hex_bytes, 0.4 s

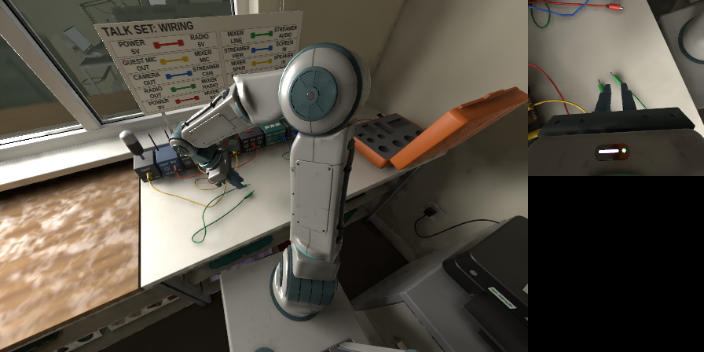R -84 470 380, 50 86 5, 11 0 -99, 18. Base. Camera 547, 0 75 66, 100 0 0

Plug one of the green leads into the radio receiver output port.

7FF7EA80580B8007EACB0800800800
